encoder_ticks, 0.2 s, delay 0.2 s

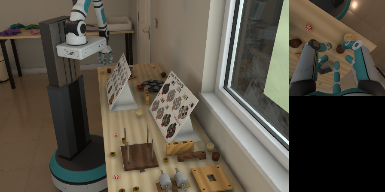R joints -93 36 130 -1 14 -7, 39 377 967, 1 0 -100, -20 98 0, 53, tips 0 -35 146, 33 -11 147, 20 28 146, -20 28 146, -33 -11 146. Torso joints 872. Base. Camera 1280 -1492 1773, -38 80 -46, 91 42 0
986,2458,3525,2033,2208,1972,53,0,-35,146,33,-11,147,20,28,146,-20,28,146,-33,-11,146,872,0,0,2048

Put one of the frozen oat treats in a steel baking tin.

897,2524,3490,2044,2174,1994,53,0,-34,146,33,-11,147,20,28,146,-20,28,146,-32,-11,146,872,0,0,2048
